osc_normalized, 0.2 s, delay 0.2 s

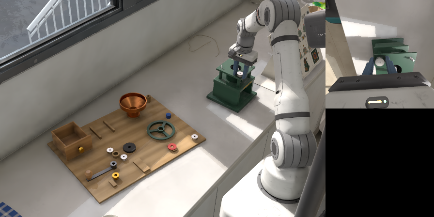R 510 -392 178, 1 -2 -100, 99 11 1, 33. Base. Camera -281 953 1233, 52 -57 -64, -73 -69 2

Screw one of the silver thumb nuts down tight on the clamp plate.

[0.001, 0.002, -0.005, -0.008, 0.014, 0.652, 0.41, 0.000, 0.000, 0.000]
